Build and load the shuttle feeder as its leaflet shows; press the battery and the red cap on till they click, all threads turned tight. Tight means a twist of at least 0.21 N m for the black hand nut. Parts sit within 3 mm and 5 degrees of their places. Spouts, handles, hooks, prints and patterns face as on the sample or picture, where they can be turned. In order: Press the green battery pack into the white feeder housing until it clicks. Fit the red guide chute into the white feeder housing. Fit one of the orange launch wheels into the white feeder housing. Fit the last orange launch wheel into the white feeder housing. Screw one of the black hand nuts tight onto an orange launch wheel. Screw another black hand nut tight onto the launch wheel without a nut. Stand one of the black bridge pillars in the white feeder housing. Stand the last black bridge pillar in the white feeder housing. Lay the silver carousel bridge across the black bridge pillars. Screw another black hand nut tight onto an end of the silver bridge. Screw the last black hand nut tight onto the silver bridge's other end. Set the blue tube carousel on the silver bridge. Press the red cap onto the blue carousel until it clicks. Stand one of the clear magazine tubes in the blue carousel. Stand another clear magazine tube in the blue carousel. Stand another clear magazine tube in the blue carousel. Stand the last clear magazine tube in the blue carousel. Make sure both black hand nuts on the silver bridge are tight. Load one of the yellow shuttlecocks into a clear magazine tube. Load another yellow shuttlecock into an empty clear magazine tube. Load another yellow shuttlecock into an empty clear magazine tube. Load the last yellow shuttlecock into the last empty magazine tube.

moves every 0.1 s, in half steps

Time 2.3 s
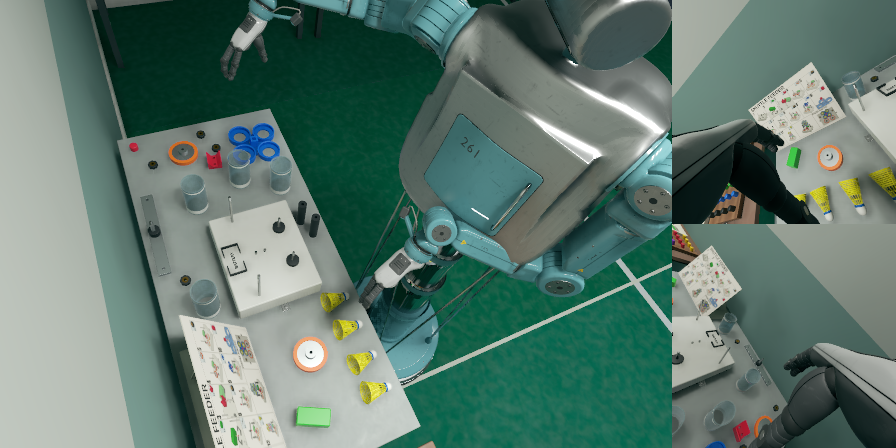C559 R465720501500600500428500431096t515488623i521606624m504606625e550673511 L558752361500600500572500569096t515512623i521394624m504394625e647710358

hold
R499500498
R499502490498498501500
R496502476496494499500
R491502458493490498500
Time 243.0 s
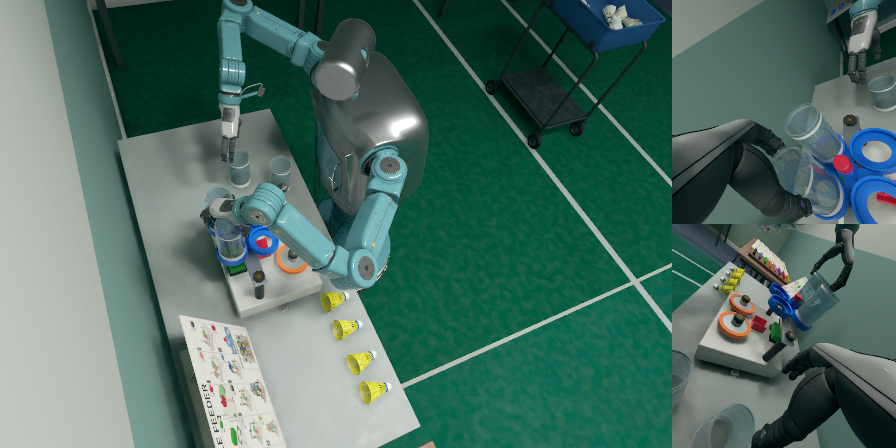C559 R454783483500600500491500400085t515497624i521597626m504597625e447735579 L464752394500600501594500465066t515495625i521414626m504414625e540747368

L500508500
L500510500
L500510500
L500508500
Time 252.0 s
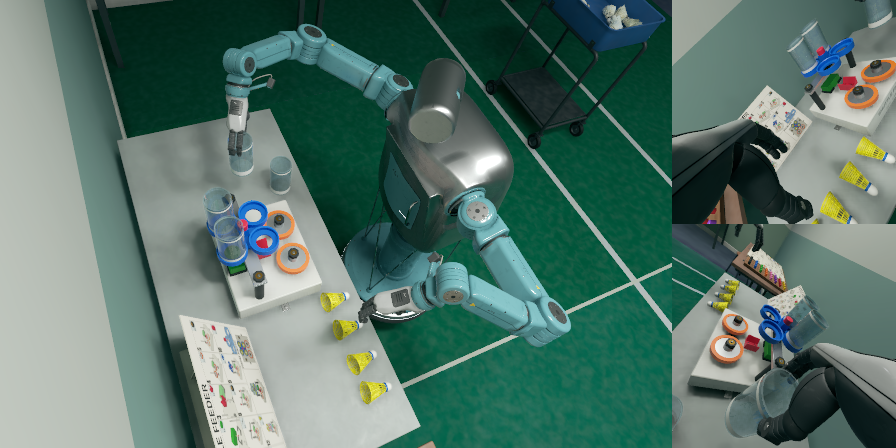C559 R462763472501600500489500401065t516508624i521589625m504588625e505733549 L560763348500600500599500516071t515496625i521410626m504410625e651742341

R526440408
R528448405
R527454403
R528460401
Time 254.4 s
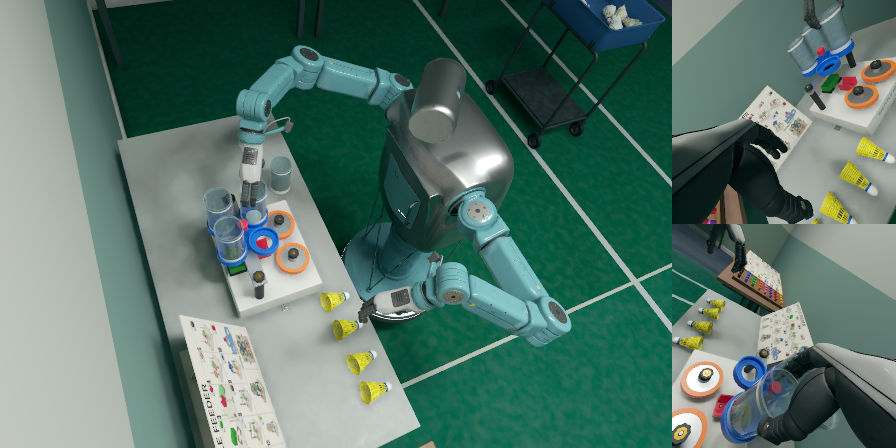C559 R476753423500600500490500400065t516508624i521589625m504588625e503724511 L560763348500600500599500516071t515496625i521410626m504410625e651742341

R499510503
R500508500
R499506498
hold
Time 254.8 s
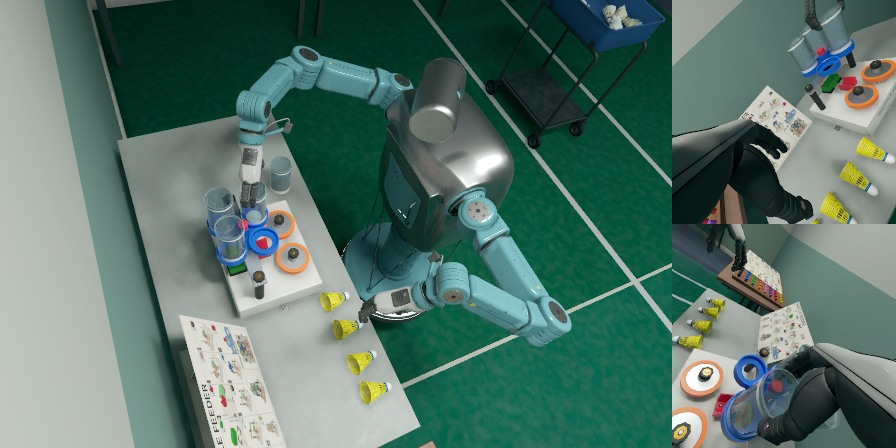C559 R476754423500600500490500400065t516508624i521589625m504588625e502724511 L560763348500600500599500516071t515496625i521410626m504410625e651742341

R500500500
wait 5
Rt500511500i499493500m501495500
Rt500504500i500497500m500498500
Rt500499500i500501500m500501500
Rt500499500
Rt500499500i500502500m500502500
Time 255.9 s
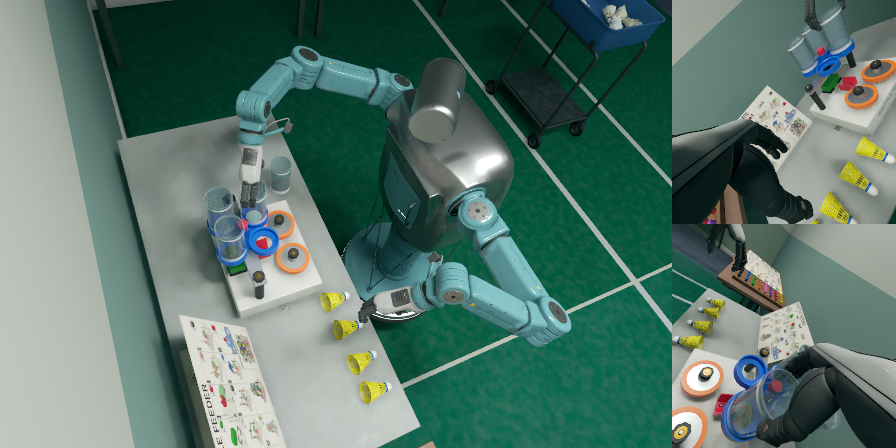C559 R476754423500600500490500400069t515506624i521590625m504589625e502724511 L560763348500600500599500516071t515496625i521410626m504410625e651742341

Rt500498500i500503500m500503500
Rt500494500i500505500m500505500
Rt500491500i500508500m500508500
Ri500504500m500505500
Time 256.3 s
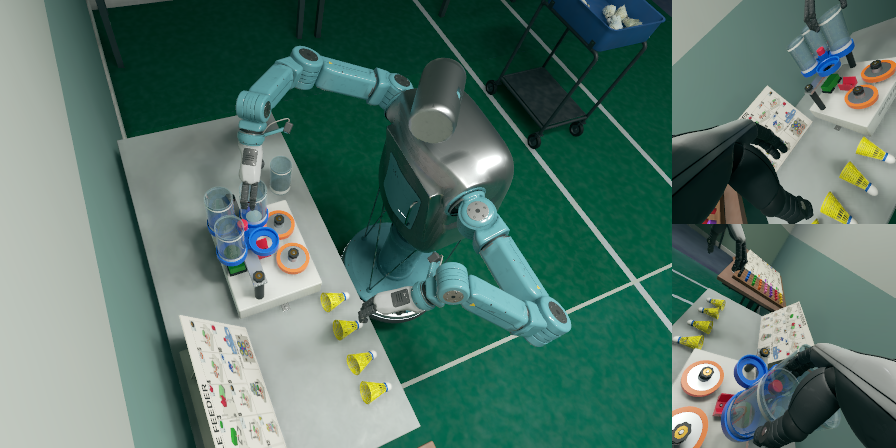C559 R476754423501600500490500400080t515501624i521596625m504595625e502724511 L560763348500600500599500516071t515496625i521410626m504410625e651742341

hold
hold
R500498500
R500492500
R500478500
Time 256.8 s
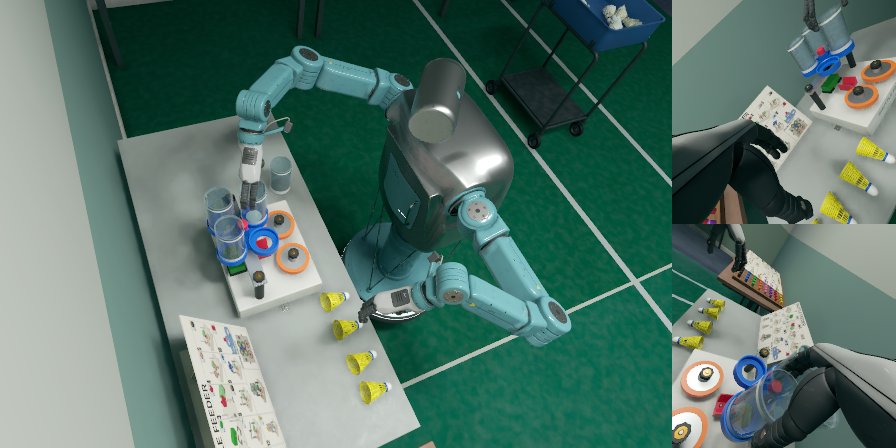C559 R476753423501600500490500400086t515497624i521597625m504597625e502724511 L560763348500600500599500516071t515496625i521410626m504410625e651742341

R500464500
R501448510500502500500
R506438521500504500500
R511452549500506500500
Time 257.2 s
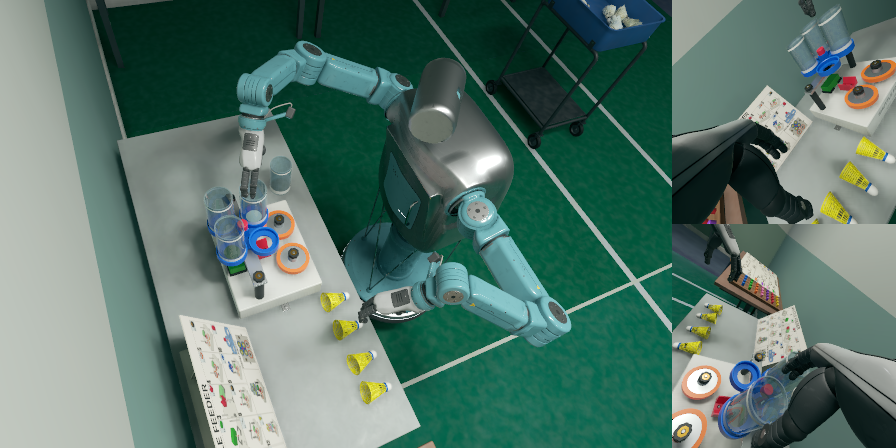C559 R477741427501600500488500401086t515497624i521597625m504597625e504720511 L560763348500600500599500516071t515496625i521410626m504410625e651742341

R517480577500506500500e498490584
R521508594500508500500e499504609
R524528597500508500500e501518610
R522542592499508498500e509526607
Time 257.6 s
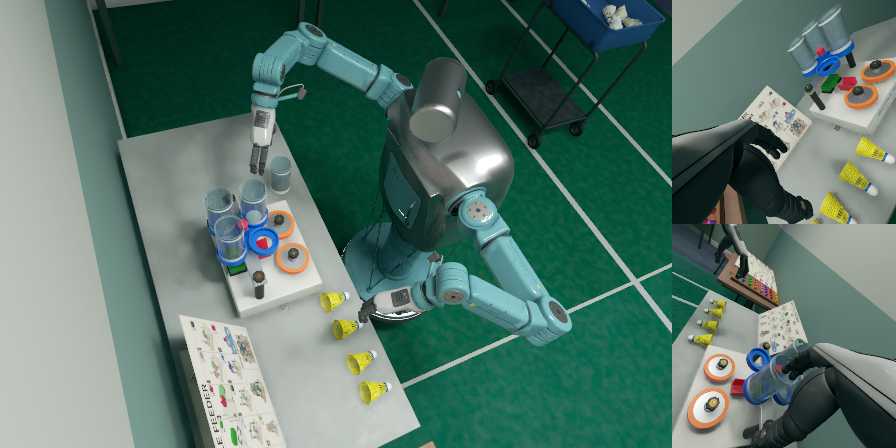C559 R481744447500600499483499402086t515497624i521597625m504597625e504720532 L560763348500600500599500516071t515496625i521410626m504410625e651742341

R521550588499508498500
R521556588502508499500
R520562584502506499500
R518570579502506499500
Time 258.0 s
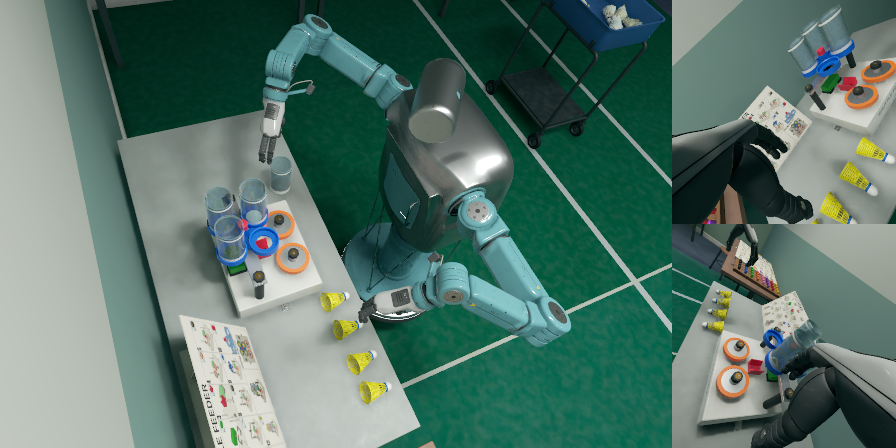C559 R486757465500600499477499403086t515497624i521597625m504597625e508728553 L560763348500600500599500516071t515496625i521410626m504410625e651742341

R518574574502508499500
R517578570501508497500
R517580564499508498500
R513586555500508500500e541536555
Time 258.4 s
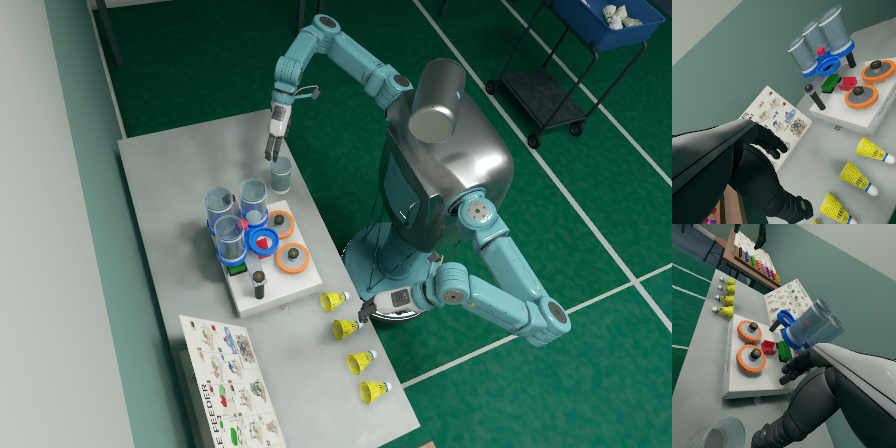C559 R489774480500600499471499404086t515497624i521597625m504597625e516738569 L560763348500600500599500516071t515496625i521410626m504410625e651742341

R511592549502508499500e540528547
R509594537502508499500
R506592528500506500500
R504574516500504500500
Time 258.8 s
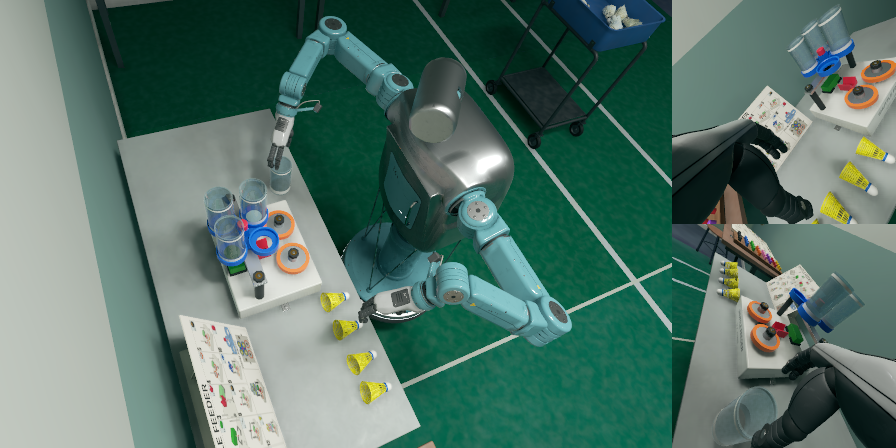C559 R491794487500600500466500406086t515497624i521597625m504597625e523744577 L560763348500600500599500516071t515496625i521410626m504410625e651742341

R503552508500504500500
R501528502
hold
hold
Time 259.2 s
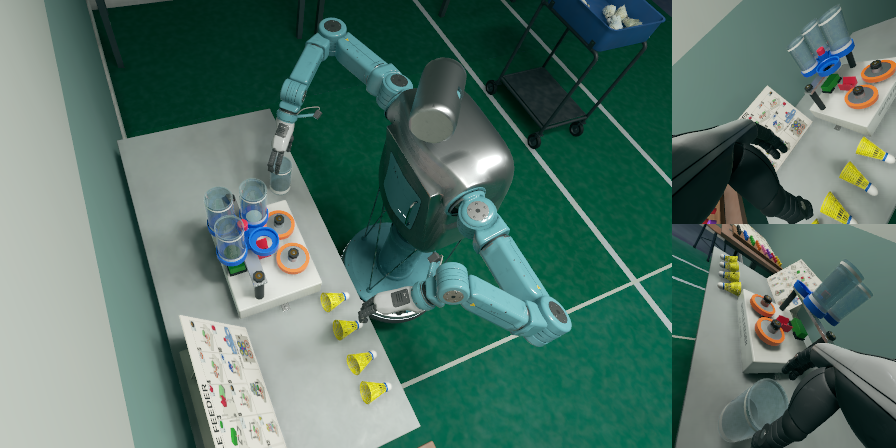C559 R491799488500600500465500406086t515497624i521597625m504597625e524746578 L560763348500600500599500516071t515496625i521410626m504410625e651742341

hold
hold
R500510500
R500522500501500502500
R500530500
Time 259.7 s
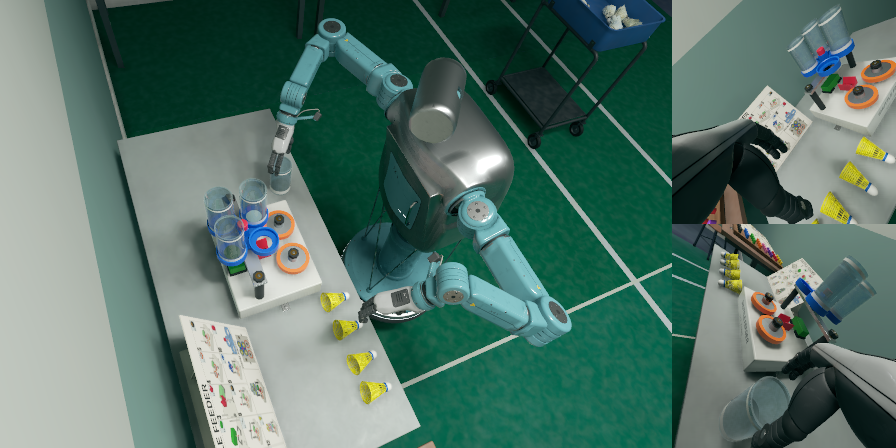C559 R491802488499600500465500406086t515497624i521597625m504597625e524746578 L560763348500600500599500516071t515496625i521410626m504410625e651742341

R500532500t500504500i500497500m500497500
R500528500t500506500i500495500m500495500
R500522500t500506500i500495500m500495500
Rt500506500i500495500m500495500
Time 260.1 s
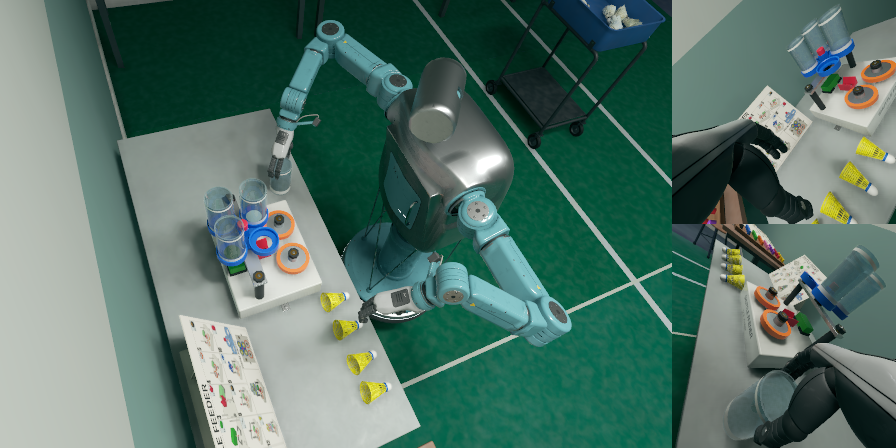C559 R491807488500600500465500406075t516502624i521592625m504592625e524748577 L560763348500600500599500516071t515496625i521410626m504410625e651742341

Rt500506500i500495500m500495500
R500500500t499505500i500495500m500495500
Rt499505500i500495500m500495500
Rt499500500i499500500m500499500
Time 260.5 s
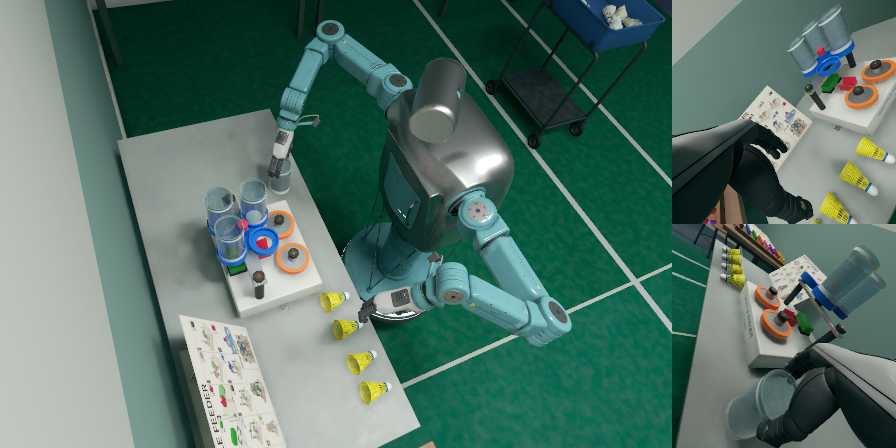C559 R491807488499600500465500406068t515505624i521588625m504588625e524748577 L560763348500600500599500516071t515496625i521410626m504410625e651742341

Rt500506500i500497500m500499500
R500496500t501511500i500494500m500498500
R502480499t501515500i500491500m500496500
R505458496
R515432488t501514499i499490500m500494499
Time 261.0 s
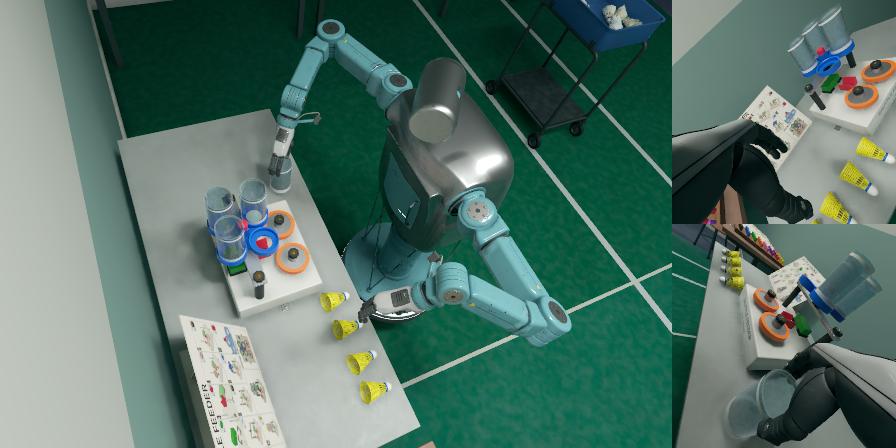C559 R492803487499600500465500406066t515508624i521588625m504588626e524747578 L560763348500600500599500516071t515496625i521410626m504410625e651742341

R527414475
R543410461e480468480
R554416449
R555424440
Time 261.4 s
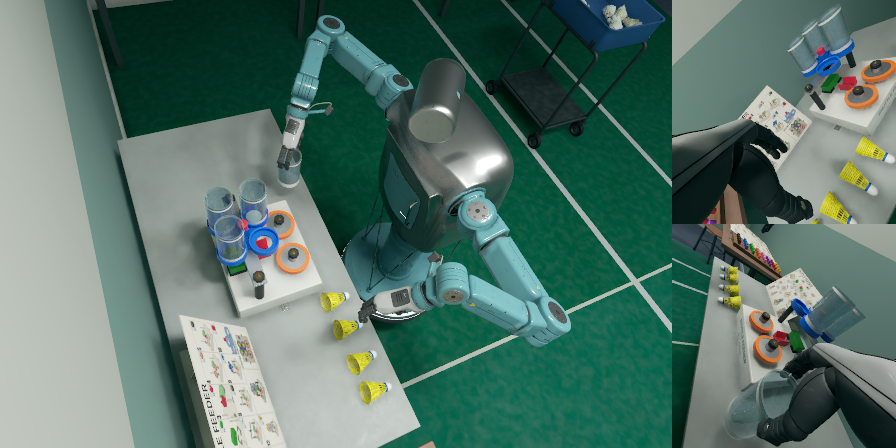C559 R500785480499600500465500406065t515507624i521587625m504587625e520741574 L560763348500600500599500516071t515496625i521410626m504410625e650742341

R554430432
R551434424
R545436418499500498500
R537440412e462442405
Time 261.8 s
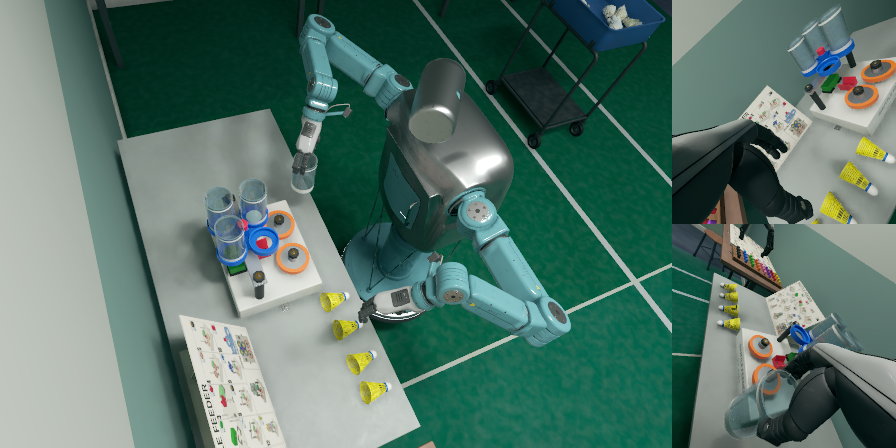C559 R511770464500600500465500406065t515507624i521587625m504587625e510731558 L560763348500600500599500516071t515496625i521410626m504410625e650742341

R528442407e470440398
R517446405e478448397
R505450401e485458399
R489452400e493464403
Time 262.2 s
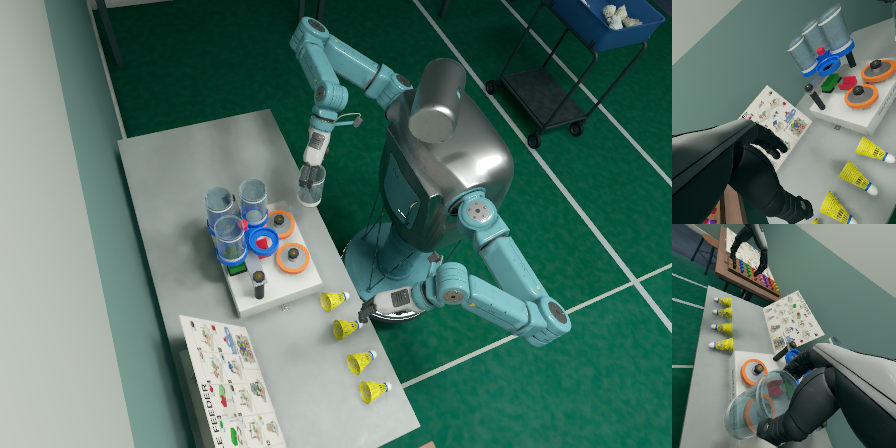C559 R515758443500600500465501407065t515507624i521587625m504587625e505720536 L560763348500600500599500516071t515496625i521410626m504410625e650742341

R478456402
R462462405
R447468406
R434474411
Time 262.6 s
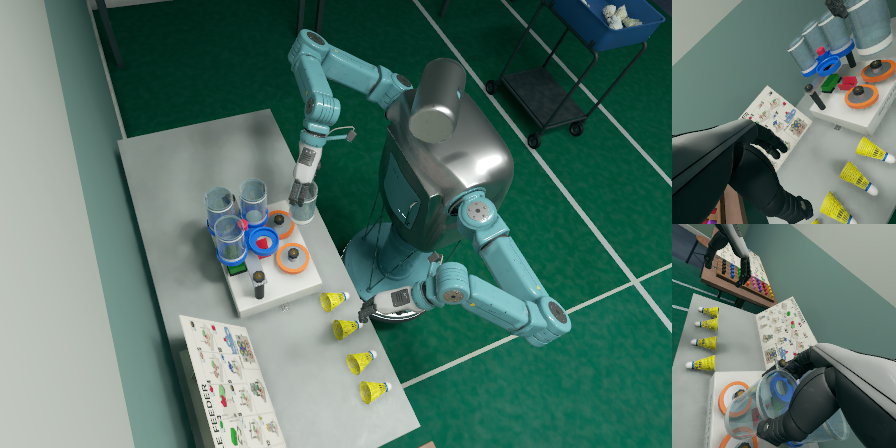C559 R508750422501600501465501406065t515507624i521587625m504587625e505716515 L560763348500600500599500516071t515496625i521410626m504410625e651742341

R426478418
R419486427e515506422
R416494437
R431504455
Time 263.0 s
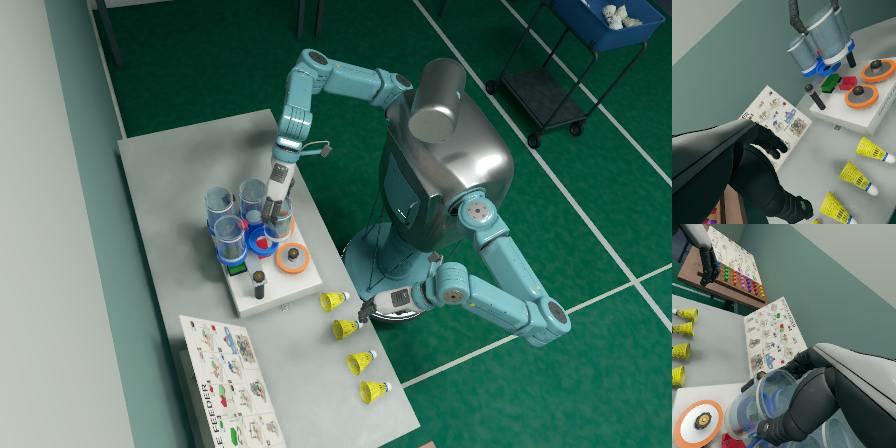C559 R492746406501600500465501406065t515507624i521587625m504587625e508717497 L560763348500600500599500516071t515496625i521410626m504410625e651742341

R450514473
R473510490
R489504500
hold
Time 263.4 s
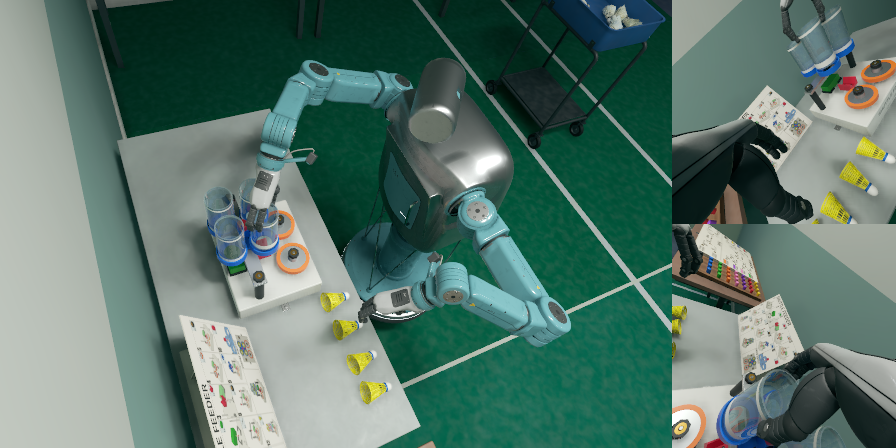C559 R485748402500600500465500406065t515507624i521587625m504587625e509720492 L560763348500600500599500516071t515496625i521410626m504410625e651742341

hold
hold
R500504500
R501508502
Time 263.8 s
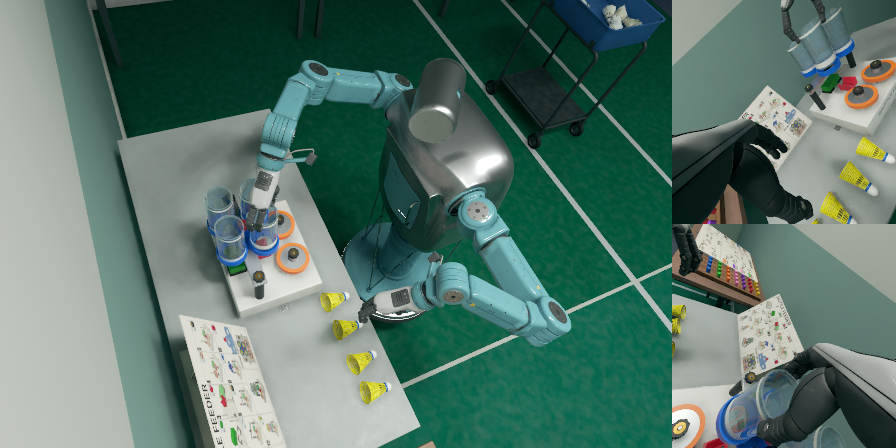C559 R485748402500600500465500406065t515507624i521587625m504587625e509720492 L560763348500600500599500516071t515496625i521410626m504410625e651742341

R499510503
R498508501
R500510500
R502510499
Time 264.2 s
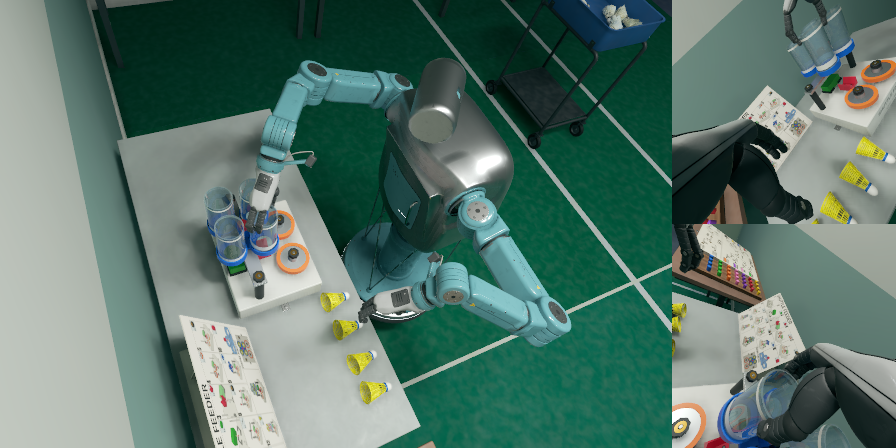C559 R485751402500600500465500406065t515507624i521587625m504587625e508721493 L560763348500600500599500516071t515496625i521410626m504410625e651742341

R501510502
R501510502
R500510500
R500510500
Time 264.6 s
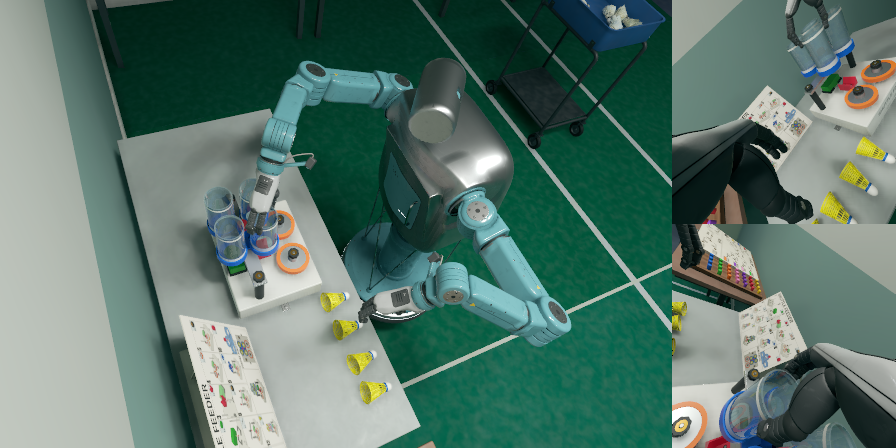C559 R485753402500600500465500406065t515507624i521587625m504587625e508722494 L560763348500600500599500516071t515496625i521410626m504410625e651742341

R502510499
R500510500
hold
R500500500
